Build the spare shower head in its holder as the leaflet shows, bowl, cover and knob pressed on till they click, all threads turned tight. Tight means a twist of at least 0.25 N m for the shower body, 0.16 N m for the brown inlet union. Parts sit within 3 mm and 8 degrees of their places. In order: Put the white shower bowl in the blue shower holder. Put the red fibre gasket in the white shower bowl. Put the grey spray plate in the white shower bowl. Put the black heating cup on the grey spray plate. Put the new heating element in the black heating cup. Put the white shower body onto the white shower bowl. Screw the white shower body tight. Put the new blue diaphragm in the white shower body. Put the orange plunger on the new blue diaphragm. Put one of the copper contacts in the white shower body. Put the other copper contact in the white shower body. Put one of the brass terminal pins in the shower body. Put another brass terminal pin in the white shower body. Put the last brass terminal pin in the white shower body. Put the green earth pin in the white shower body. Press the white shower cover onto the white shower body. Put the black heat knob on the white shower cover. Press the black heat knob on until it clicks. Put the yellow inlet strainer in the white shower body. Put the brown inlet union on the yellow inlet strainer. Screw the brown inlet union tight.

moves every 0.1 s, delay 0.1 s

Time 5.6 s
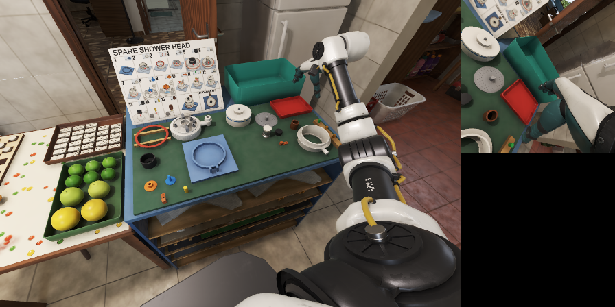C550 R577599417518597515448496586096t515488623i521606624m504606625r487607622l472604602e580584317

R504509491493502508500
R504508491494502507500
R503507492495501507500
R502504494496501506500
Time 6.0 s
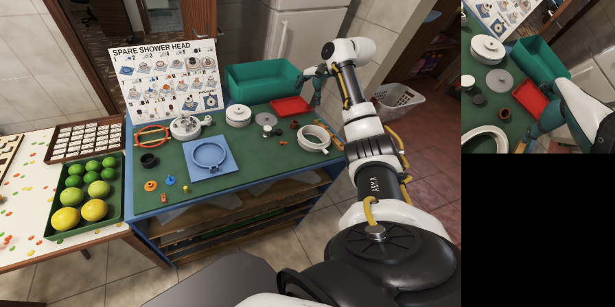C550 R579604414508600506450499587096t515488623i521606624m504606625r487607622l472604602e582582316

R502502495497501504500
R501501495498500503500
R500500496498500502500
R500499497
